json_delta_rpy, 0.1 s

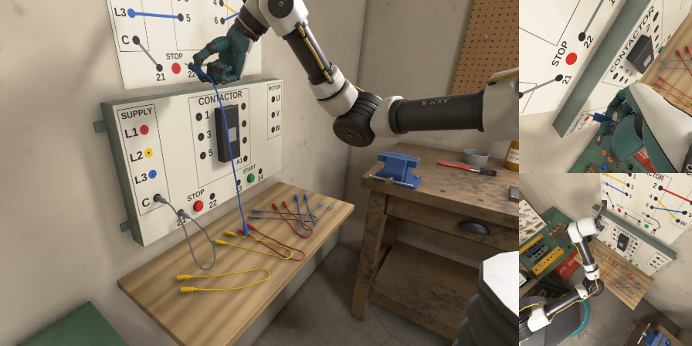R 506 -550 503, 88 22 -41, -13 -73 -67, 0, tips 19 38 105, 18 60 106, 6 45 63, -10 42 56, -22 41 51. Base. Camera 471 105 549, -14 -90 -41, -99 16 -2

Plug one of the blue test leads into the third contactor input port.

{}
